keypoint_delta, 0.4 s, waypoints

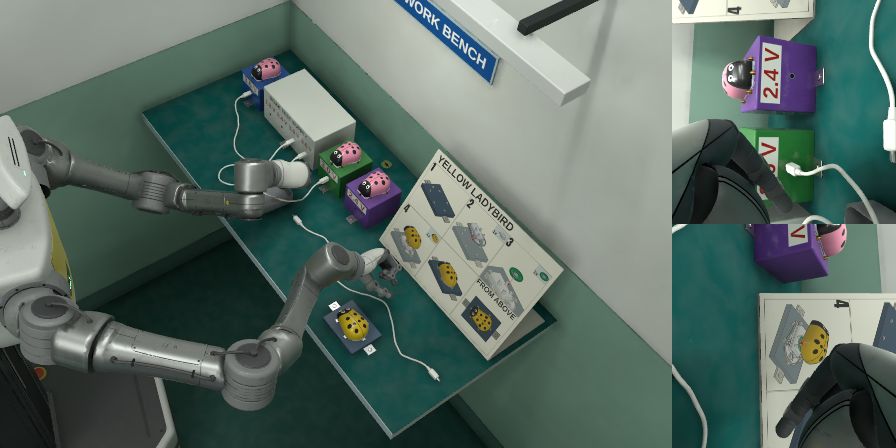R 219 1580 1011, 61 75 -26, 36 3 93, 11, tips 15 32 134, 16 70 135, 7 47 80, -11 43 71. L -24 1575 1335, -7 73 68, -100 -2 -8, 11, tips 15 -31 134, 17 -70 136, 7 -47 80, -11 -44 71. Base. Camera 1661, 5 80 60, 100 -6 0

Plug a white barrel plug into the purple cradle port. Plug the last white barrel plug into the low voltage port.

R592504371461503464483502461t500500500i500500500m500500500r500500500 L540503443458506473445505490t500500500i499500500m500500500r500500500 B500500500
